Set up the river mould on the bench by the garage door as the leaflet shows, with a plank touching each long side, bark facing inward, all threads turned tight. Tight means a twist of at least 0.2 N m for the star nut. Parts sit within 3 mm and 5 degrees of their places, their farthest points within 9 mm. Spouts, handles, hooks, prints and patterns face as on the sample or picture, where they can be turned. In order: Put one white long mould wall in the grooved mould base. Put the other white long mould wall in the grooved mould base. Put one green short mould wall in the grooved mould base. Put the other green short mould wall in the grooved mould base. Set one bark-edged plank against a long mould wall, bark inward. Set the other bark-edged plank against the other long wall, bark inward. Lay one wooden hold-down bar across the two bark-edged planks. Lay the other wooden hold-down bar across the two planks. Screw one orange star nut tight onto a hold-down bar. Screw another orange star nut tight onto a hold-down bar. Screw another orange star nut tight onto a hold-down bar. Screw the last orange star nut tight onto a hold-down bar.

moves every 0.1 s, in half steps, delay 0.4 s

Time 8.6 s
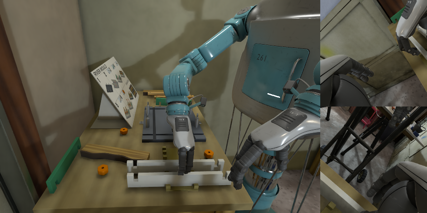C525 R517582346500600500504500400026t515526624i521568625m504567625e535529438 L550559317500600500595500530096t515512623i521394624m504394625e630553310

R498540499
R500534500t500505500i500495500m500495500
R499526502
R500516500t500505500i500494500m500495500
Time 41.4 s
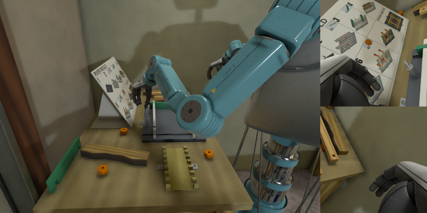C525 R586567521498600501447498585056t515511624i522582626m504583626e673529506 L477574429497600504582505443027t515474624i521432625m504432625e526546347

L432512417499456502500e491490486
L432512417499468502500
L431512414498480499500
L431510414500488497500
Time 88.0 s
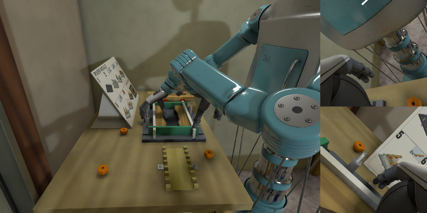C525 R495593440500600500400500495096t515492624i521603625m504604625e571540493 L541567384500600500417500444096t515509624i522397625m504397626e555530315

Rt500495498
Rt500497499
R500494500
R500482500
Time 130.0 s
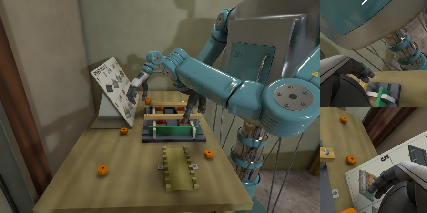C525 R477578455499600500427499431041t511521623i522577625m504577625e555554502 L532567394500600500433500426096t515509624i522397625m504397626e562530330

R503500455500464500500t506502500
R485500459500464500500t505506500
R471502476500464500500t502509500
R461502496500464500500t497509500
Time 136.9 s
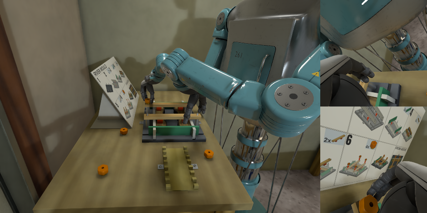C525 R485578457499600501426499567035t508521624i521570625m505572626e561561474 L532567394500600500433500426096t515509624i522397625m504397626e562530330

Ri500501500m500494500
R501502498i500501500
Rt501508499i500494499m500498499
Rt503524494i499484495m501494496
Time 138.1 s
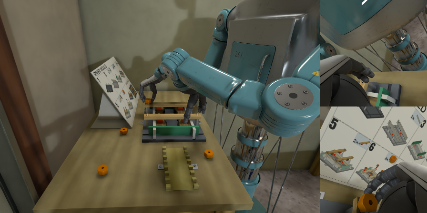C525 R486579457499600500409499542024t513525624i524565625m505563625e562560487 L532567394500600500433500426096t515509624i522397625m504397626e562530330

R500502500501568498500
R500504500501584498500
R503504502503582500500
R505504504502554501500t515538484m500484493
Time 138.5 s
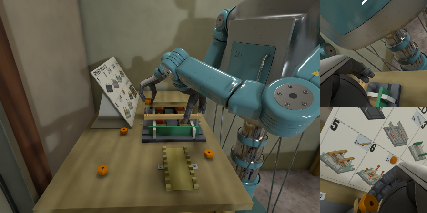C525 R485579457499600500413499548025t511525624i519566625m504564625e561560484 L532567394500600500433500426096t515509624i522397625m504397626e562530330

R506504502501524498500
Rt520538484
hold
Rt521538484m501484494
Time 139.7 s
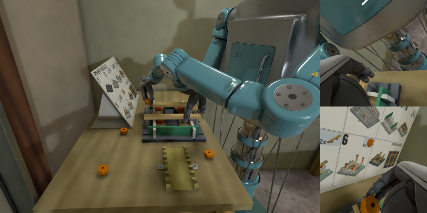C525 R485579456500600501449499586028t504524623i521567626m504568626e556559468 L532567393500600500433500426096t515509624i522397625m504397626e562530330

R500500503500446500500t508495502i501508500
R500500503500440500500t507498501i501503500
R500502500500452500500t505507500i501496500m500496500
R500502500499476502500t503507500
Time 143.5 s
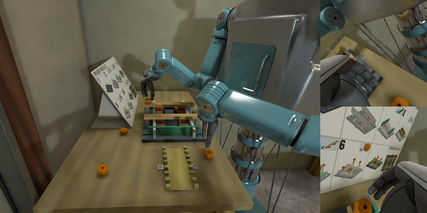C525 R486572457500600501439499579045t510516624i521578625m505577626e556559469 L545587380500600500488500401046t515484625i521423626m504422626e593539312

R500486500500474500500 L500500500i500498500
R501492498500484500500t501500500
hold
hold
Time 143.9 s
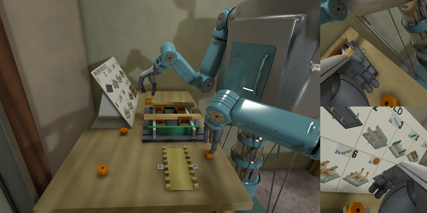C525 R485567457499600501416499555047t514516624i521578625m504578626e557560476 L546589379500600500495500400043t515483625i521425626m504424625e597539310

L499508502
L497518500
L498530499
L498536499500500503500t500496500i500502500m500503500
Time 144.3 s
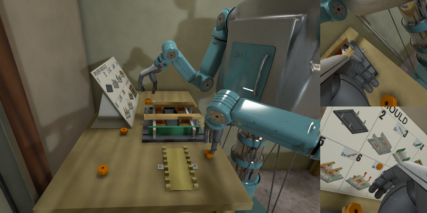C525 R486566457499600501412499548047t515515624i521578625m504578626e557560478 L546589379500600500495500400044t515482625i521424625m504424626e597539310

L500534500t500494500i500505500m500505500
L500524500m500505500
L500512500t500495500i500505500m500505500
Lt500495500i500504500m500505500
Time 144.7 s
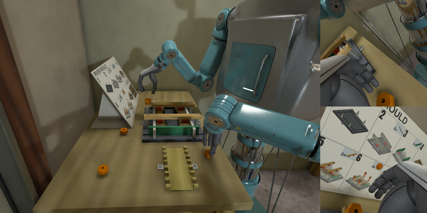C525 R486566457499600501413499549047t515515624i521578625m504578626e557560477 L546594379500600500495500400042t515482625i521424625m504425626e597541312

Lt500495500i500504500m500506500
Lt500499499i499500500m500501499
Lt500493498i500503499m500502499
Lt501487496i500507498m500503498
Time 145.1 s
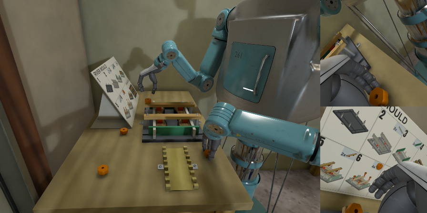C525 R485566457499600501413499549047t515515624i521578625m504578626e557560477 L546598379499600500495500400030t515476625i521430625m504431626e598542312

Lt501483496i500510498m500505498
Lm500506498
hold
L500498500
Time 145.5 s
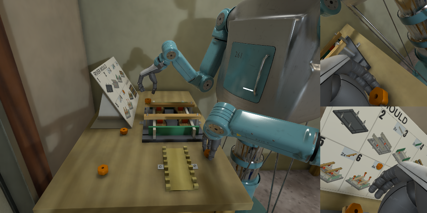C525 R485566456499600501413499549047t515515624i521578625m504578626e557560477 L546598379499600500495500400028t516474624i521431625m504432625e598542312

L500488500
L500474500
L500452500
L498434499
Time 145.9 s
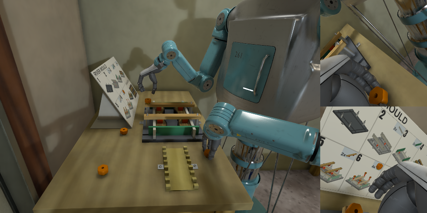C525 R486566456499600501413499549047t515515624i521578625m504578626e557560477 L546598379499600500495500400027t516473624i522431625m504432625e598542312

L500414500
L499402502
L500404500
L500414500
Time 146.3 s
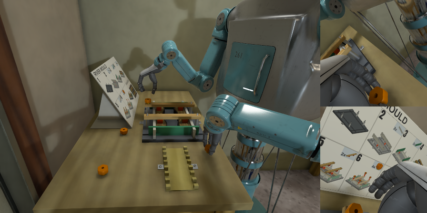C525 R486566456499600501413499549047t515515624i521578625m504578626e557560477 L546588379499600500495500400027t516473624i522431625m504432625e597539310

L500436500
L500460500
L500482500
hold
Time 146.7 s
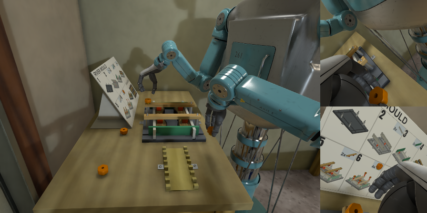C525 R486566457499600501413499549047t515515624i521578625m504578626e557560477 L546569379499600500495500400027t516473624i522431625m504432625e592534307

hold
hold
B499500497
B497501490
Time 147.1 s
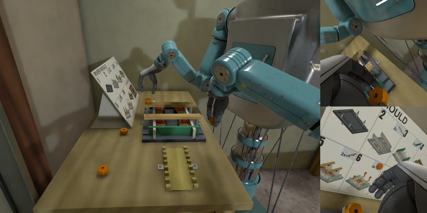C525 R486566457499600501413499549047t515515624i521578625m504578626e557560477 L546563379499600500495500400027t516473624i522431625m504432625e590532306

B494502479
B491504467
B489505456
B487506447
B485507439
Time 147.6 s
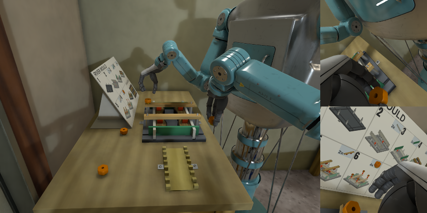C525 R488566460499600501414499551047t515515624i521578625m504578626e560560479 L546563381499600500492500400027t516473624i522431625m504432625e588532307

B483508432
B481509427
B481509424
B481509422
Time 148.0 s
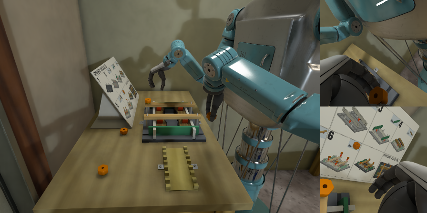C525 R501566478499600501423499564047t515515624i521578625m504578626e576560485 L546563390499600500476500403027t516473624i522431625m504432625e576532311

B480509422
B481509424
B482509427
R500500500 B483508432
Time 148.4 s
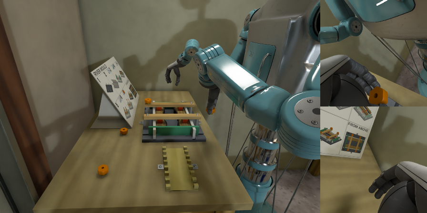C525 R526566499499600501440499580047t515515624i521578625m504578626e600560489 L549563404499600500455500411027t516473624i522431625m504432625e561532319

B485507439
B487506448
Lt500486496i499510497 B489504457
B491503467
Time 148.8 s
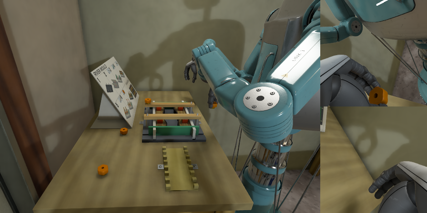C525 R553566514500600501459499591047t515515624i521578625m504578626e623560488 L555563416500600501436500423027t516473624i522431625m504432625e548532331

B494502478
B497501489
hold
hold
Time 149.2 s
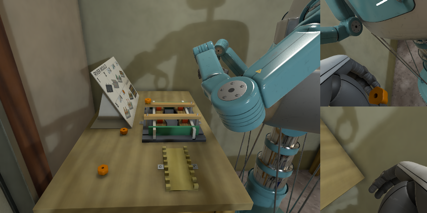C525 R572566520500600501472499596047t515515624i521578625m504578626e638560485 L560563422500600501426500432027t515474624i521431625m504432625e541532339

hold
hold
L496500505500494500500
L493502512500486500500
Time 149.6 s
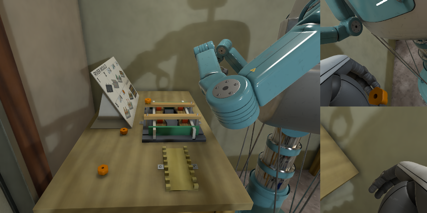C525 R574566521500600501474499596047t515515624i521578625m504578626e640560484 L561563423500600501425500434027t515474624i521432625m504432625e540532341

L487504525500472500500
L482508534500460500500
L476510542500450500500
L474510548500446500500
L472508551501442498500
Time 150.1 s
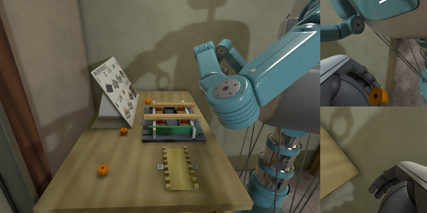C525 R574566521500600501474499596047t515515624i521578625m504578626e640560484 L560564425500600501430500429027t515474624i521432625m504432625e541533341

L473510550501442498500
L472510549502442501500
L473510550502442501500
L473510550500440500500t502485497
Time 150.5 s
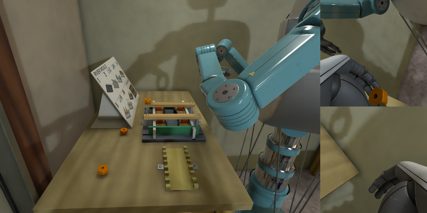C525 R575566521500600501474499596047t515515624i521578625m504578626e640560484 L555566434500600500460500408027t515474624i521432625m504432625e543536345

L473510550500440500500
L473510550500442500500
L474510548502444501500
L477516541502452501500
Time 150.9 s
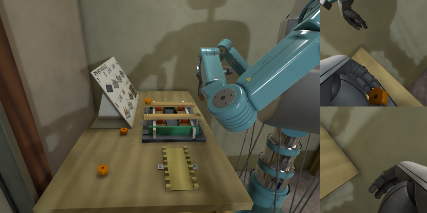C525 R575566521500600501474499596047t515515624i521578625m504578626e640560484 L549568445500600501501501400027t515474624i521432625m504432625e546542353

L482522531500464500500
L491526518500478500500
L497526508
L499516502
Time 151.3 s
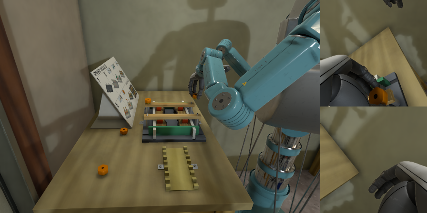C525 R575566521500600501474499596047t515515624i521578625m504578626e640560484 L544570455501600501542501409027t515474625i521432625m504432625e551547365

L500506500499500502500
hold
hold
hold
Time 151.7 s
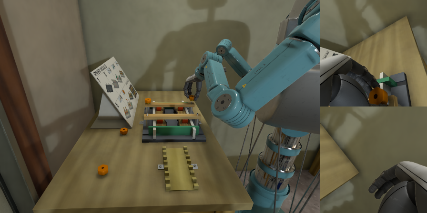C525 R575566521500600501474499596047t515515624i521578625m504578626e640560484 L542575458501600501554501416027t515474625i521432625m504432625e554549367

L499498502
L498500503500498500500
L499504502
L500508500
L498510499
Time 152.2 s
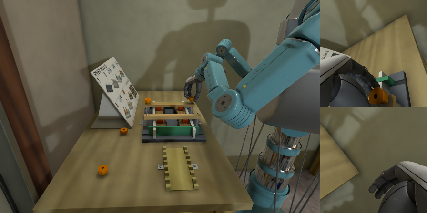C525 R575566521500600501474499596047t515515624i521578625m504578626e640560484 L542575458500600501554501416027t515474625i521432625m504432625e554549368

L498508499500508500500
L500506500500546500500
L500504500500588500500
L500500500500610500500
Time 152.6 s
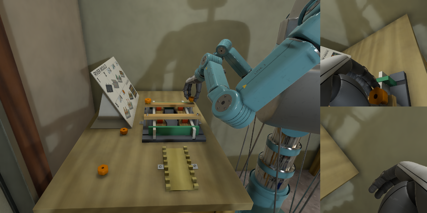C525 R575566521500600501474499596047t515515624i521578625m504578626e640560484 L542576459500600501555501416027t515474625i521432625m504432625e554549368

L500500500500608500500
L500498500501568498500
L500498500501526498500
hold
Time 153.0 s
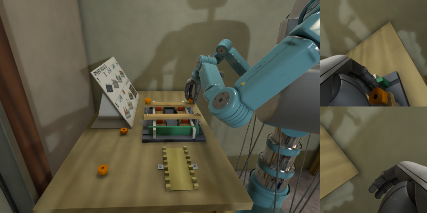C525 R575566521500600501474499596047t515515624i521578625m504578626e640560484 L542578459500600500516500401027t515474625i521432625m504433625e545542364

hold
Lt501488497i500507498m500503499
L500498503t500496499i500502500m500501500
L501500506t500501500i500499500m500499500
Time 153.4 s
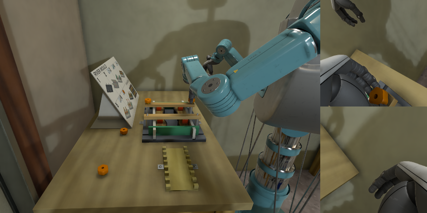C525 R575566521500600501474499596047t515515624i521578625m504578626e640560484 L541577459500600500475500403027t516474625i521432625m504433625e541537365

L499502512500498500500t500501500m500499500
L484502528500486500500t500501500i500498500m500498500
L469502542500472500500t500500499i500497500m500497500
L475500551502462501500t499501499i500494500m500494500
L494500552502460501500t501502499i500492500m500492500
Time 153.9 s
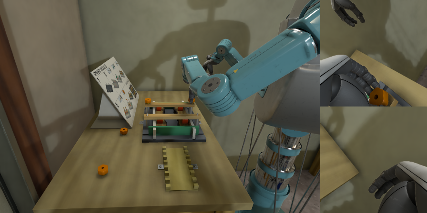C525 R575566521500600501474499596047t515515624i521578625m504578626e640560484 L541577460500600500476500403032t516478625i521431625m504432625e541537366

L517500540500462500500i500494500
L532502524500462500500i500497500
L541502498500460500500t506500500
L539502474500460500500t508504501
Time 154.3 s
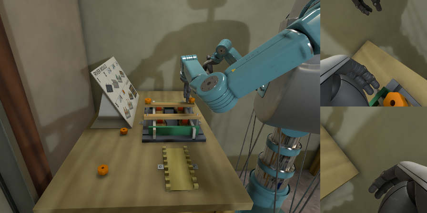C525 R574566521500600501474499596047t515515624i521578625m504578626e640560484 L537578469500600500499500400044t512485624i521425625m504426625e543538374

L517504453500460500500t506508501
L492504447502460501500t502509501
L468502456500460500500t499505500
L457502468500464500500t497504500
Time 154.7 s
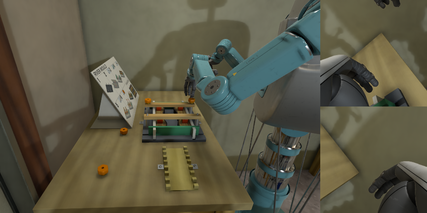C525 R575566521500600501474499596047t515515624i521578625m504578626e640560484 L544577470500600500525500403041t516478624i521422625m504423625e549543375

L469500482500478500500t496501500
L486500492t495498500
L497500500t497497500
Lt499497500
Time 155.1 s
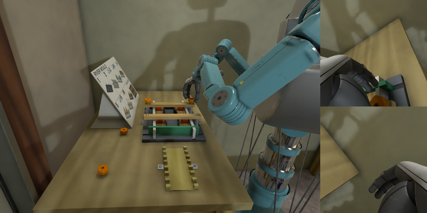C525 R575566521500600501474499596047t515515624i521578625m504578626e640560484 L539578461500600501551501414051t520488624i521422625m504423625e552547368

hold
hold
Lt500497500
L500500503
Lt500497500
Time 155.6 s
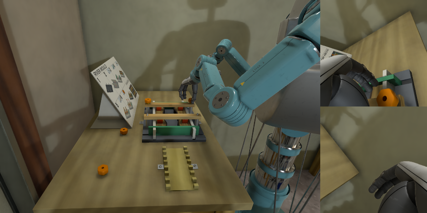C525 R575566521500600501474499596047t515515624i521578625m504578626e640560484 L537578460500600501554501416048t515486624i521422625m504423625e552547368

Lt500496500
Lt501496500
hold
Lt501495500
L488500509
L468500523
L469500542500498500500t502494499
L493500557t504493499
L528500550
L554500525t505499500
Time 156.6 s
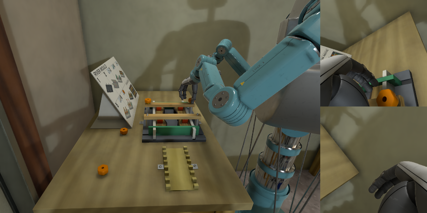C525 R575566521500600501474499596047t515515624i521578625m504578626e640560484 L535578461500600500554500416049t513487625i521422625m504423625e551546370

L554502490
L538504459t502505501
L508504446t500506501
L474504451t498507501
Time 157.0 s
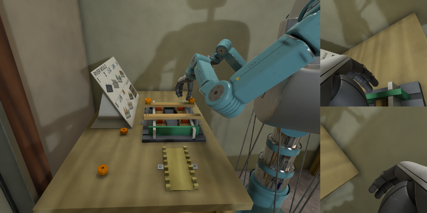C525 R574566521500600501474499596047t515515624i521578625m504578626e640560484 L536578470500600501554500416040t515478623i521422625m504423625e553546378

L461502466t495506501
L470502483t493502500
Lt493498500
hold
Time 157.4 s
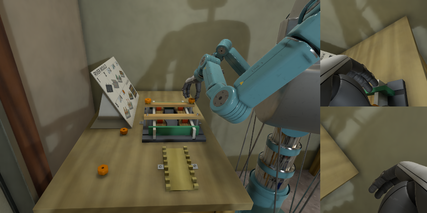C525 R575566521500600501474499596047t515515624i521578625m504578626e640560484 L542578463500600501554501416045t522482624i521422625m504423625e553548370

Lt499497500
L498500503t501498500
L481500516
L466500529t502499500
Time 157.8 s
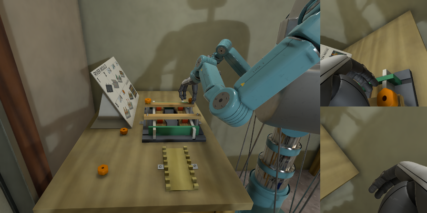C525 R574566521500600501474499596047t515515624i521578625m504578626e640560484 L537578460500600500555500416049t514487625i521422625m504423625e552547368

L476498547t502496499
L502500554t504494499
L535500543t505494500
L557500520t507498500e515508516
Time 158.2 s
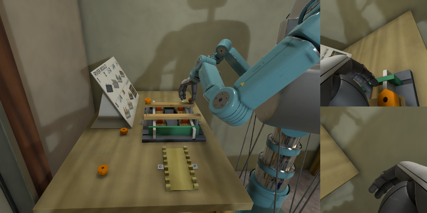C525 R575566521500600501474499596047t515515624i521578625m504578626e640560484 L535578462500600500555500416051t513488625i521422625m504423625e551546371

L555502486t507503501
L537504457t504506501
L504504448t501506501
L477502453t498506501
